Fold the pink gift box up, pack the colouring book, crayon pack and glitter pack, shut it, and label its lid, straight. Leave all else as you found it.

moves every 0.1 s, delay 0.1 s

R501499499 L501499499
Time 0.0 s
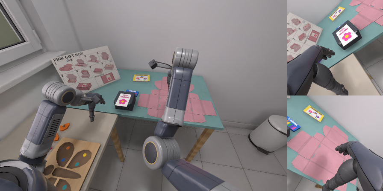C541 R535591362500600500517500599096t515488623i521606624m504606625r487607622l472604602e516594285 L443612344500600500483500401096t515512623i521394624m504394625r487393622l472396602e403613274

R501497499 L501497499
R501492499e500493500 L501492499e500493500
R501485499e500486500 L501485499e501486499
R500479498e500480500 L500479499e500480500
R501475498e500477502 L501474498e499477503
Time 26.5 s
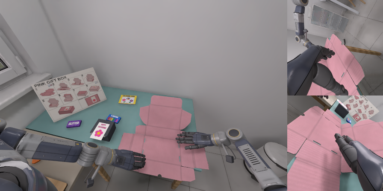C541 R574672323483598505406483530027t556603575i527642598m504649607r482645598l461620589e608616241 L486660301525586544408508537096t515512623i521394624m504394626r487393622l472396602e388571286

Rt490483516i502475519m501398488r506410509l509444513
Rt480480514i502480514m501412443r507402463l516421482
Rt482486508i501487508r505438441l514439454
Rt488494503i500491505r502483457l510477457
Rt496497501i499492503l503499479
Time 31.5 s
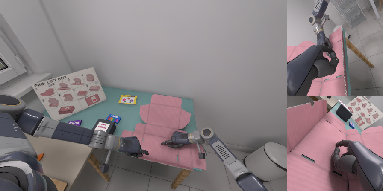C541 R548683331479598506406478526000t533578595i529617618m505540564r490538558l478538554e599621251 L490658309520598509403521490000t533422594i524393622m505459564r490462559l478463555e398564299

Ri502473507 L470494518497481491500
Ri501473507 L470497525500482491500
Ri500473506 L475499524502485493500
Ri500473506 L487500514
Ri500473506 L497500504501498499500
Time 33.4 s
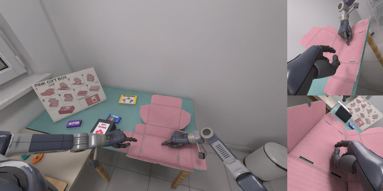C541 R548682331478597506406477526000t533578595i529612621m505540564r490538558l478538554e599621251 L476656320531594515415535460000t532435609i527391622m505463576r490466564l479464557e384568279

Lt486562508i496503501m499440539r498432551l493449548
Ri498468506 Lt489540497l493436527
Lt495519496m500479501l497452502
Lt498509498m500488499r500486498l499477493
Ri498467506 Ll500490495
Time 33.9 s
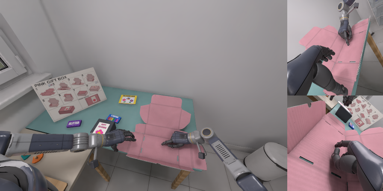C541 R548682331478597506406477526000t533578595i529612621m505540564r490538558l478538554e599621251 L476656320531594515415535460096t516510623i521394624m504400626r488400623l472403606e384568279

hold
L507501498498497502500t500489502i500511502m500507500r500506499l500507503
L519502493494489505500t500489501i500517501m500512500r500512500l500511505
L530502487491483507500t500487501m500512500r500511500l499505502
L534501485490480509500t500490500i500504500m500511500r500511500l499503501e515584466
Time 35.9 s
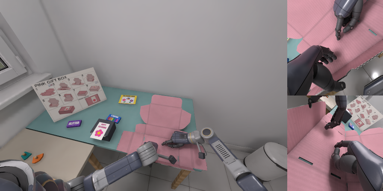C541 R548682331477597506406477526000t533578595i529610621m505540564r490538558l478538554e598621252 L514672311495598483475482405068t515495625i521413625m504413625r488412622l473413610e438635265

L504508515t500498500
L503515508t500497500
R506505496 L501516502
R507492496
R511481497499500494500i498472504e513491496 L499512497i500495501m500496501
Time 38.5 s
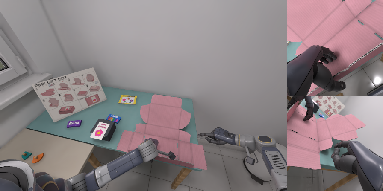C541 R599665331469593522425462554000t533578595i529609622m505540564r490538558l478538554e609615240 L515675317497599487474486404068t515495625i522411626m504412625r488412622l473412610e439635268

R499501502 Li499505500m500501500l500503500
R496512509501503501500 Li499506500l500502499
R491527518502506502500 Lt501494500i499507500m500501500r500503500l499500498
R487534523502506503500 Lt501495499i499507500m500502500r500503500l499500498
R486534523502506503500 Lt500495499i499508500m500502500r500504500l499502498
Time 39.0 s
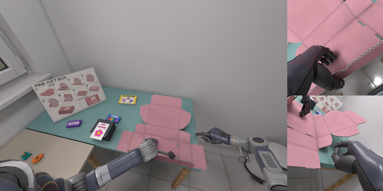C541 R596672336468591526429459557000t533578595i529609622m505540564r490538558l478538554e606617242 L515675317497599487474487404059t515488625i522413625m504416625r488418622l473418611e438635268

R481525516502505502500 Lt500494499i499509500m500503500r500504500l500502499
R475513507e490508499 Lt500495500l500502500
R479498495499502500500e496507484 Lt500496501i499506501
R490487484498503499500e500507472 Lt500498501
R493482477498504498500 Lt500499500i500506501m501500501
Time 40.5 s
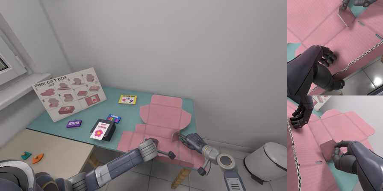C541 R563670332485588545448454572000t533578595i529610621m505540564r490538558l478538554e577634216 L516675317497599487474487404059t515490625i521414624m504418625r488423622l472421609e438635268

R487520520505506500500e502501511
R493506508i501501500e520494503
R497483487500500499500e547479489
R498467476i500499501e558467484
R497462476499499500500e548467486
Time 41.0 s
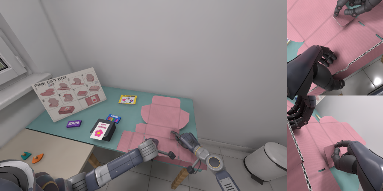C541 R558670333488586550452451573000t533578595i530612621m505540564r490538558l478538554e588630216 L516675317498599487474487404059t515490625i521414624m504418625r488423622l472421609e438635267

R498463478498498500500e534472488
R500466478496497500500i499499500e528473489
R508475473491493498500e536462493
R517485466486488496500e542452498
R524494463483485496500e536452498
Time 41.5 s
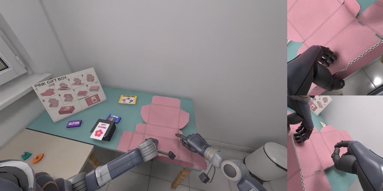C541 R560654319487591540445459573000t533578595i529610621m505540564r490538558l478538554e609613210 L516675317497599487474487404059t515490625i521414624m504418625r488423622l472421609e438635268

R527501461483483497500
R528508462487483499500
R528516463493485502500
R528524464500486506500
R528529466505486509500
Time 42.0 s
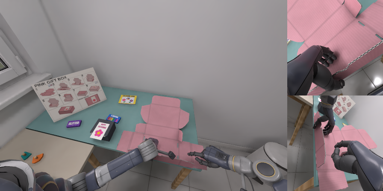C541 R575658298481597515424475561000t533578595i529610621m505540564r490538558l478538554e617597204 L515675317497599487474487404059t515490625i521414624m504418625r488423622l472421609e438635268

R520530471510491507500e490503486
R509528477514498503500e508478490
R496523486513503499500e513473494
R483516495509505497500e508484499
R484509507505504497500e504497504
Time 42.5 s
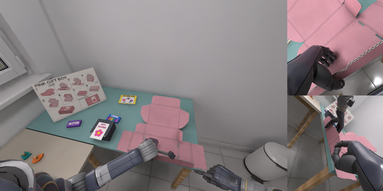C541 R580672286473591532422460548000t533578595i528610621m505540564r490538558l478538554e614595196 L515675317497599487474487404059t515490625i521414624m504418625r488423622l472421609e438635268

R495504517e504505513
R502501526498500500500e510504525
R504499532494500501500e514502534
R498497534490501501500e514501538
R489495533487502500500e513498541
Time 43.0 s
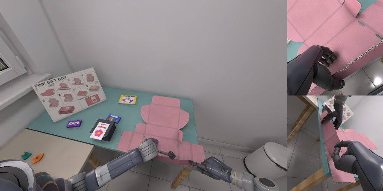C541 R578673298475592530423462551000t533578595i529610621m505540564r490538558l478538554e619595206 L515675317497599487474487404059t515490625i521414624m504418625r488423622l472421609e438635268

R479492527484503499500e517483548
R471490519480505497500e519467557
R467489509478508495500i499503499e516454562
R465488500478510494500i500505499
R466487492480511494500i500505498
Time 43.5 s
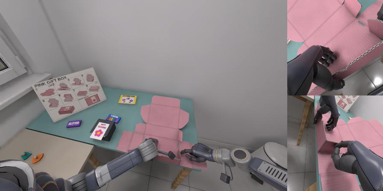C541 R565669307481598498427487567000t533578595i528607622m505540564r490538558l478538554e628582234 L515675317497599487474487404059t515490625i521414624m504418625r488423622l472421609e438635267

R469488485481512494500i501504498
R478491485486510496500i501503498
R487494489492507497500
R493497490495505498500i501501500
R494497491495504498500e491490511
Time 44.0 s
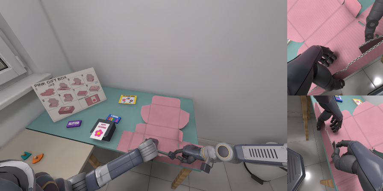C541 R554664299488596476440512579000t533578595i528612620m505540564r490538558l478538554e619552267 L516675317497599487474487404059t515490625i521414624m504418625r488423622l472421609e438635267

R494497492495503499500i502500501e496494505
R492497491495503499500i501498501e497496504
R494496493496503498500i502499501e499498501
R498493501499501499500i503498500e506503491
R501489508502498501500i504497501e516509478
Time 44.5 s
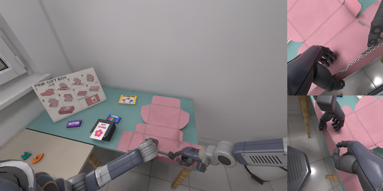C541 R552663296489595469445520581000t533578595i527615620m505540564r490538558l478538554e616548271 L515675317497599487474487404060t515491625i521414624m504418625r488423622l472421609e438635267

R504486511503497502500e521516469
R505478510503498501500i501497501e518510468
R505470507i499497501e512497472
R505465506501499500500i499498500e506488478
R504465505i499500500e506490477
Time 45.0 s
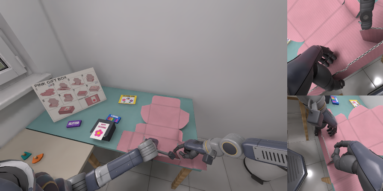C541 R555651301488596473442515580000t533578595i530609622m505540564r490538558l478538554e624551258 L515675317497599487474487404059t515490625i521414624m504418625r488423622l472421609e438635267

R503477503e505497483
Re502501494
R499499500
hold
hold
hold
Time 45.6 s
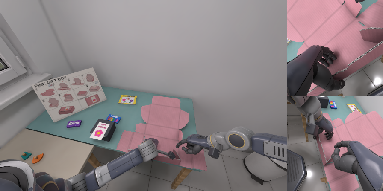C541 R556643302488596473442515580000t533578595i529610621m505540564r490538558l478538554e626548251 L515675317497599487474487404059t515490625i521414624m504418625r488423622l472421609e438635267

hold
R499499500
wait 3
Rt500499501i499500500
Rt499489513i498499501m500499509r500499503
Rt495464528i495498502m500506535r500497521l501496509
Rt490438529i494496502m499531554r498518553l500501535
Rt487430516i494496502m498564548r497555559l496532552
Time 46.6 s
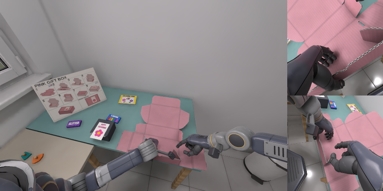C541 R556643302488596473442515580004t531556616i526609623m506540588r491534573l479534560e626548251 L515675317497599487474487404059t515490625i521414624m504418625r488423622l472421609e438635267

Rt487445502m499559525r497570537l491564538
Rt491469496r499550509l493562512
Rt495486496m500512499l499533496
Rt498495498r500507499l501511495
Rm500502500l501506497
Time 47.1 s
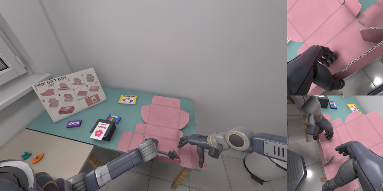C541 R556643302488596473442515580096t515489623i521606624m504605625r487604622l471600605e626548251 L515675317497599487474487404059t515490625i521414624m504418625r488423622l472421609e438635267

Rt500505501i500498501m500497500r500498500l500498501
R499501508502495500500t500511502i500495501m500495500r500495500l500495502
R499504518504489501500m500495500l500496502
R500506524505485501500t500507500i500494500m500495500r500496499l500495502
R500506525505485500500t500504500i500495500m500495500r500496500l500494502e498526513
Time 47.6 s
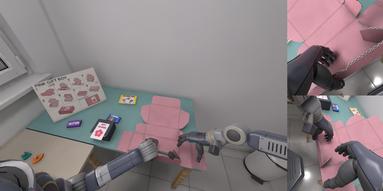C541 R556644307490596476433511574087t515498625i521600625m504601625r487601622l473594607e626553252 L515675317497599487474487404059t515490625i521414624m504418625r488423622l472421609e438635267

R500505525505485500500t500504500i500495500m500495500r500496500e496522515
R500505525506485500500t500506500i500495500m500495500r500495500l499496500
R500505525506485500500i500495500m500495500l499499499
R500506525506485500500t500505500i500495500m500495500r500495500l499501499
R500506525506485500500t500505500i500495500m500495500r500495500l499503498
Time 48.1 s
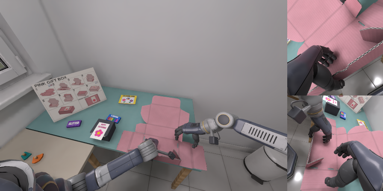C541 R557647321495599484415505552072t515506624i521591625m504593625r487594622l473583611e624567259 L515675317497599487474487404059t515490625i521414624m504418625r488423622l472421609e438635267

R501506525506485500500t500505500i500495500m500495500r500495500l499503498e489515519
R501505525506485500500t500504500i500495500m500495500r500495500l499504498
R500506524505486500500t500504500i500495500m500495500r500495500l499508498
R500510519504488500500t500504500i500495500m500495500r500495500
R501514514504491500500t500504500i500495500m500495500r500495500
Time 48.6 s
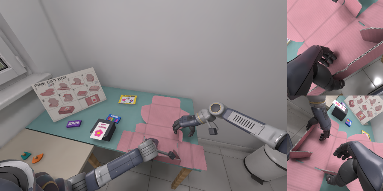C541 R557650335498600493404500527057t515512624i521584625m504585625r487586622l473586610e618576269 L515675317497599487474487404059t515490625i521414624m504418625r488423622l472421609e438635267

R501519507502495499500t500504500i500495500m500495500r500495500
R501523501t500504500i500495500m500495500r500495500e494511503
R501519499i500495500m500495500r500495500e496509501
R501513499501500500500t500503500i500495500m500495500r500495500e498507500
R499510499t500503500i500495500m500495500r500495500
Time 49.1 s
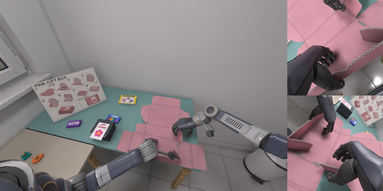C541 R558660337499600495402500521044t515518624i521576625m504577625r488578622l472590609e614583272 L515675317497599487474487404059t515490625i521414624m504418625r488423622l472421609e438635267

R499509500t500503500i500495500m500495500r500495500
R499508500t500503500i500495500m500495500r500495500
R499508499t500503500i500495500m500495500r500495500
R499509499t500503500i500495500m500495500r500495500
R500509499t500504500i500495500m500495500r500495500
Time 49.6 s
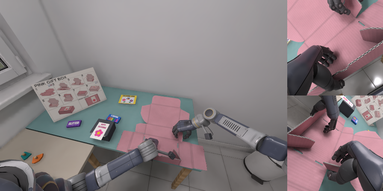C541 R558665337499600495402500521031t515522624i521568625m504569625r488570622l472590609e613586272 L515675317497599487474487404059t515490625i521414624m504418625r488423622l472421609e438635267

R500509500t500504500i500495500m500495500r500495500
R499509500t500504500i500495500m500495500r500495500
Rt500504500i501495500m500495500r500495500
R499502499t500504500i501495500m500495500r500495500
Rt500504500i500495500m500495500r500495500
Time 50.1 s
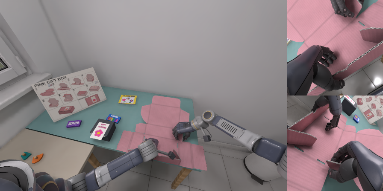C541 R558669337499600495402500521018t515528624i521560625m504561625r488563622l472590609e612589272 L515675317497599487474487404059t515490625i521414624m504418625r488423622l472421609e438635267

Rt500504500i500495500m500495500r500495500
Rt500504500i500494500m500495500r500495500
Rt500504500i500494500m500495500r500495500
Rt500504500m500495500r500495500
Rt500504500r500495500
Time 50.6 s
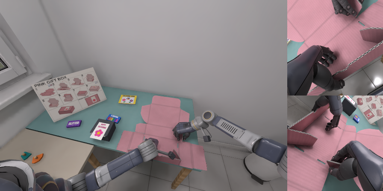C541 R558670337499600495402500521004t515534624i521552626m504553626r488555622l472590609e612589272 L515675317497599487474487404059t515490625i521414624m504418625r488423622l472421609e438635267

Rt500505500
Rt501510496i499493497m500497498r500498499
Rt502522490i498486494m500494496r500496498l500499500
Rt504533483i498481491m500490494r501494497
R500499501t504532484i499481491l501498500
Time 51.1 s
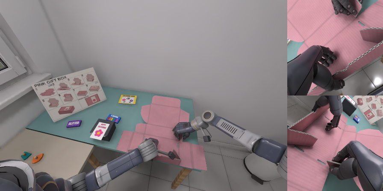C541 R558670337499600495402500521000t515537624i518549625m504551625r487552622l472589609e612590272 L515675317497599487474487404059t515490625i521414624m504418625r488423622l472421609e438635267

Ri500480490l501498501
R501499499502501499500m502491495l500497501
R500501495511501497500i497481491l500498500e512497484
R498503490521500495500l501500500e519497472
R497504488525500494500l500501500e520499466
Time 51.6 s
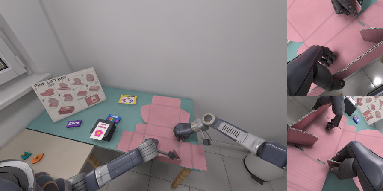C541 R558670336501600506402500521000t516538624i522549625m503551625r488552622l472586610e614589269 L516675317497599487474487404059t515490625i521414624m504418625r488423622l472421609e438635267

R497505488526500494500e516501468
R497506489526500494500e512502472
R498507489525500495500e508508472
R497508490524500496500e501526462
R497508491523500496500e491545448
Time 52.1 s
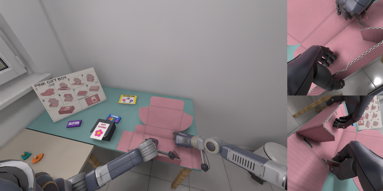C541 R557672332511585551402500520000t516537624i522549625m503551625r488551622l472587610e622590253 L516675317497599487474487404059t515490625i521414624m504418625r488423622l472421609e438635267

R498508492523501495500e481551442 L497507494
R498509493523501494500e477542450 L498503494
R500506501516500496500e486521477 L500503500
R504507508507499497500 L503503508t500503500i500500501m500495501r500489500l500491500
R508508513 L505503513t500499500i500503501m500500501r500501500l500501500
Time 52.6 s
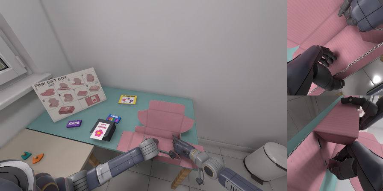C541 R556673331515563577402498522000t517537624i522549625m503550624r488551621l472587610e615610230 L516675318496599485474484405059t515490625i521416625m504417625r488422622l472420609e439634270

R510509517 L506503516t500498500l500503500
R510509519 L506504517m500501500
R510510519 L506504516
R507513515502499492500 L504504511
R504517508501499487500 L502503505
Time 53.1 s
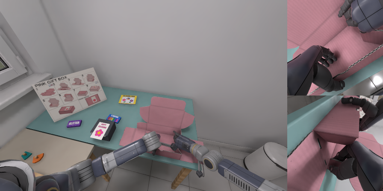C541 R559673339515563576402498521000t517538624i522549625m503550624r488550621l472587610e618604242 L519675326496599485474484405059t515492624i521418626m504418625r488423622l472421610e442631279

R504518504501500488500 L500501503
R505519503502499491500 L501496504
L500487503e500495510
L499477500t500502500i500494500m500495500r500489500l500489499e499494511
L499467498e500493513
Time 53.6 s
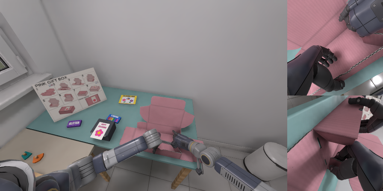C541 R558674340520564575402506521000t517538623i522550625m504549624r488549620l472587610e614610239 L519671327495599484475483405059t515491624i521418626m504418625r488423622l472421610e442630282

L500473499
hold
Ll501500500
L500501501
L500501501
R500501502500500500500 L500501502
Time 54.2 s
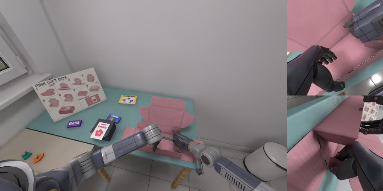C541 R558674340520564575402505521000t517538623i522550625m504549624r488549620l472587610e614610239 L519662326495598483475483405066t515494624i521412626m504413625r488413622l473410609e442628286

hold
hold
R501502499
Lt500499500
hold
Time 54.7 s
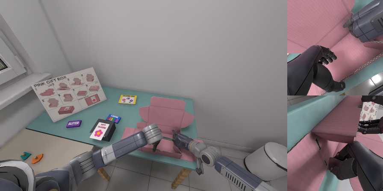C541 R558673339519565574402505521000t517538623i522550626m503549624r488549620l472587610e614610237 L519662325495598483475482405067t515495624i521412626m504413625r488413622l473411609e442628285

R502505499502499497500 L496494501501502499500
R505514499504499494500 L487477504503509497500
R507519499505499492500 L478468508505516496500
R505513499 L470479515507521494500e467500484
R505513500499500497500 L467493520507524493500
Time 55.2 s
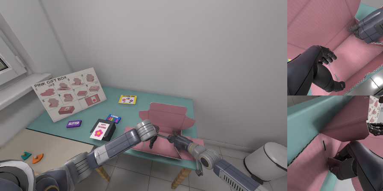C541 R559675340522559578403509521000t517538623i521550625m504549624r488548620l472587610e611613235 L514654327497599488462487408066t515494624i521412626m504413625r488413622l473411609e436628283

L466499522507526494500
R505512500 L466499521508526494500
L466499522508526493500
L466498522508526493500
L465498522508526494500
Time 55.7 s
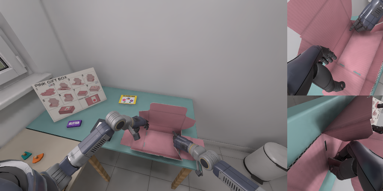C541 R559675340522557579403510520000t517538624i521550625m504549624r488548620l472587610e612614235 L496652339507600501424506436066t515494624i521412626m504413625r488413622l473411609e419626272

L471498518507522495500
L485499510504512496500e490491503
L497500503
hold
hold
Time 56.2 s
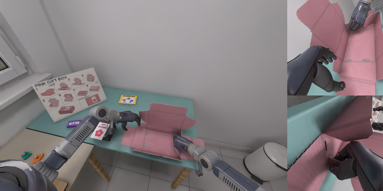C541 R560676340522557579403510520000t517538624i521549625m504549624r488548620l472587610e612614235 L485651346517598508409518462066t515494624i521412626m504413625r488413622l473411609e410621272

hold
hold
L502501501
hold
L501501501
hold
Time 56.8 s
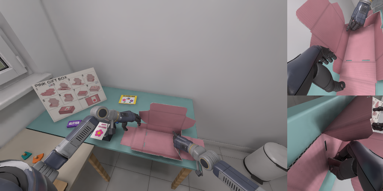C541 R559676340522557579403510520000t517538624i521549625m504549624r488548620l472587610e612614235 L485651346517598507409518462066t515494624i521412626m504413625r488413622l473411609e410621273

hold
R505509500498500502500 L516502487496489504500
R506506499499500505500 L530503473492478507500
R506502500497500506500 L537501467492473507500
R506499500494500505500 L536501467492473507500
R505497502490500504500 L535501468492472507500
